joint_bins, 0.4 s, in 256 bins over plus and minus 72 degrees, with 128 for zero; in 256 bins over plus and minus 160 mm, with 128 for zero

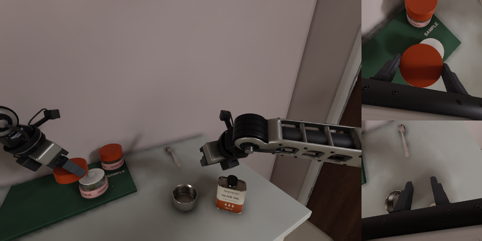R joints 89 62 -88 120 -123 69 60, 511 -230 117, 64 5 -77, 8 -100 0, 36. L joints 97 43 -94 84 -83 62 -4, 586 169 122, 36 -34 -87, -69 -72 0, 79. Torso joints 316. Base. Camera 129 -26 426, 89 -26 -38, -28 -96 0

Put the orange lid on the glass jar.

128 128 128 128 128 128 128 83 128 125 128 127 127 127 130 161 128 128 128 128
